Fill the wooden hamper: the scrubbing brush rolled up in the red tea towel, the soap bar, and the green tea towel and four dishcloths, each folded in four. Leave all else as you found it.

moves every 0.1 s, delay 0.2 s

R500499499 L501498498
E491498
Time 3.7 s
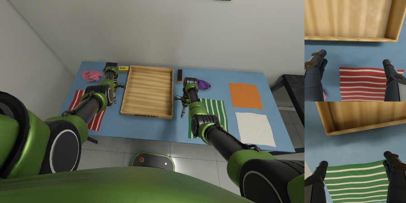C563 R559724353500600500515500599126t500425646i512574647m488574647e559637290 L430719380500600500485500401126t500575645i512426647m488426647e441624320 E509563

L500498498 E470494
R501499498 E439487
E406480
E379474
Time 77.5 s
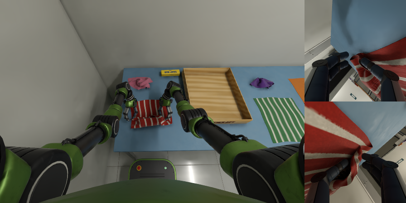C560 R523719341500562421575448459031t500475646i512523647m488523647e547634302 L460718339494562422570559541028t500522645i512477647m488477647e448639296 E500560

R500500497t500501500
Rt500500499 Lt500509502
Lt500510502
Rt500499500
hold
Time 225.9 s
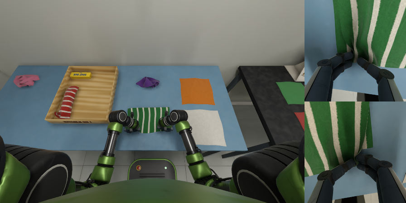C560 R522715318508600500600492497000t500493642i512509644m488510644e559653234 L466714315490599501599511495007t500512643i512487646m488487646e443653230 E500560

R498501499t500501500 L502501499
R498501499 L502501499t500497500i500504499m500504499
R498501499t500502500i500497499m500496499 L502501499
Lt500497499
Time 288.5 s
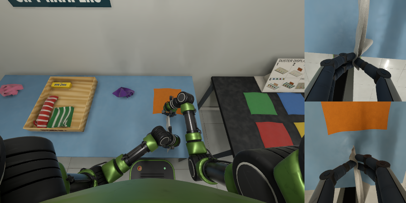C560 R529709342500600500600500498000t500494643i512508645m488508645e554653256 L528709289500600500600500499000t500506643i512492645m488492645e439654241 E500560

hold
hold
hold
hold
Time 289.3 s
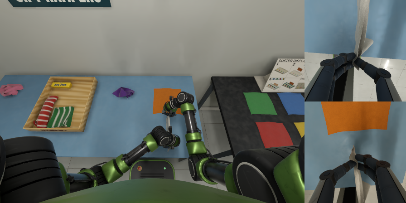C560 R529709342500600500600500498000t500494643i512508645m488508645e554653256 L528709289500600500600500499000t500506643i512492645m488492645e439654241 E500560

hold
hold
hold
hold
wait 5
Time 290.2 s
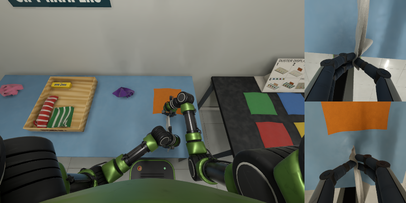C560 R529709342500600500600500498000t500494643i512508645m488508645e554653256 L528709289500600500600500499000t500506643i512492645m488492645e439654241 E500560

hold
R497504500 L498504498
R495508500 L495508498
R493511500 L492512499
R492512500 L491513499
R491512499 L491513499
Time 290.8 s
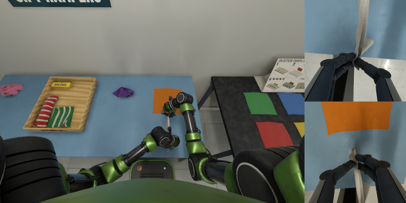C560 R528711343500600500600500498000t500494643i512508645m488508645e554653256 L527711289500600500600500499000t500506643i512492645m488492645e439654240 E500560

R490512499 L490513498
R489512499500500499500 L489512499500500498500
R488512500500500497500 L488513499500500497500
R487512500500500496500 L487513499500500496500
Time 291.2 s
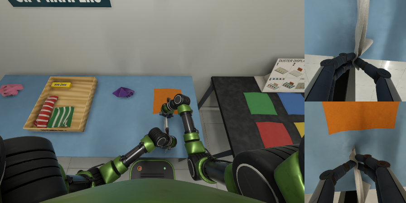C560 R525716343500600500600500498000t500494643i512508645m488508645e554653257 L524716289500600500600500499000t500506643i512492645m488492645e437654239 E500560

R486512500500500496500 L485513499500500495500
R485512500500500496500 L485513499500500495500
R484513500500500495500 L484513499500500495500
R483513500501500495500 L484513499500500495500
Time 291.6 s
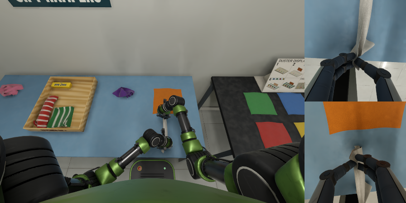C560 R520720343505600500600495498000t500494643i512508645m488508645e553653258 L519720290506600499600494499000t500506643i512492645m488492645e434653235 E500560

R483513499501500495500 L482514498500500495500
R482513499500500495500 L481514499500500495500
R481513500500500495500 L481514499500500495500
R481513500500500495500 L481514499500500494500
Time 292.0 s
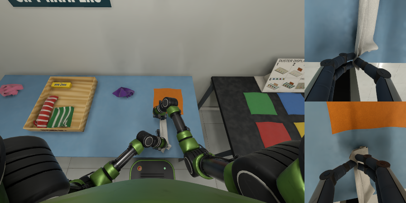C560 R515725343512599500599488498000t500494643i512508645m488508645e551653261 L514725290512599499599488499000t500506643i512492645m488492645e431652231 E500560

R481513500500500495500 L481514499500500494500
R481512500500500495500 L480514499500500494500
R480512500500500495500 L480513499500500495500
R481511500501500495500 L480512498500500495500
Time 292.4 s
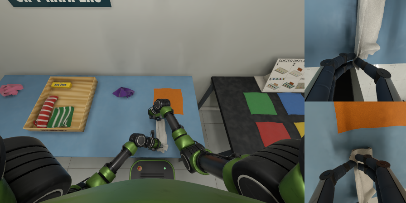C560 R508731343519598499598481498000t500494643i512508645m488508645e548652265 L507730290519598499598481499000t500506643i512492645m488492645e431651225 E500560

R481511500501500495500 L481511498500500495500
R482510500500500495500 L482511499500500495500
R482509500500500495500 L483510499500500495500
R484507500500500495500 L484509499500500495500
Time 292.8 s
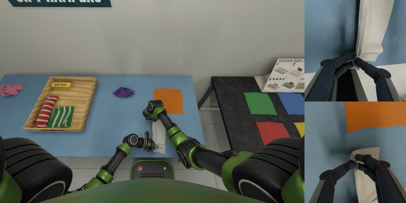C560 R501735343525597500597475498000t500494643i512508645m488508645e543650270 L500735290526597499597474499000t500506643i512492645m488492645e433650221 E500560

R486506500500500495500 L485507499500500495500
R487506500500500496500 L486506499500500496500
R488505500500500496500 L488506498500500496500
R489504499500500496500 L489505498500500496500
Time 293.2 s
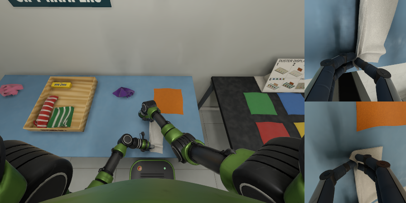C560 R495738343532595499595468498000t500494643i512508645m488508645e537647275 L494738290532595499595468499000t500506643i512492645m488492645e437650218 E500560

R491502499501500496500 L491504499500500496500
R494501500 L494502499
hold
R500499500500500500500 L500500499500501500500
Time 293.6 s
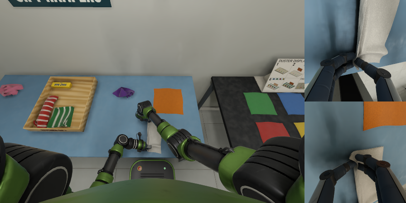C560 R491740343537593499593463498000t500494643i512508645m488508645e533645279 L490740290537593499593463499000t500506643i512492645m488492645e440650218 E500560

hold
hold
R500499500500500501500t500504499i500496499m500496499 L500499499500500501500t500495498
R499499500500500502500t500503499i500497499m500497499 L500499499500500502500t500498499i500502499m500503499
